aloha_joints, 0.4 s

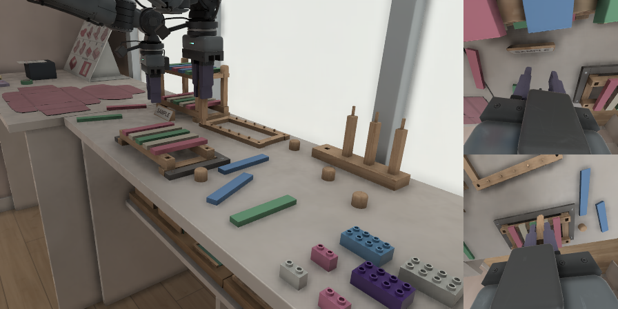R joints -3 3 -46 94 39 -90 9, 320 -28 137, 1 0 -100, -2 -100 0, 15. L joints -14 2 2 92 -16 -78 -1, 335 255 71, 0 0 -100, -25 -97 1, 38. Torso joints 697. Base. Camera -133 -715 308, 58 73 -36, 79 -61 2
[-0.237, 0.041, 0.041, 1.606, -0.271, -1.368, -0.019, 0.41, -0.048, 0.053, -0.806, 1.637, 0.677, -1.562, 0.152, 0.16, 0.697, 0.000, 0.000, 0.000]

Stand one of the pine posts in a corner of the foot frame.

[-0.213, 0.043, 0.079, 1.571, -0.292, -1.355, -0.043, 0.41, -0.022, 0.030, -1.113, 1.606, 0.866, -1.561, 0.259, 0.00, 0.696, 0.000, 0.000, 0.000]
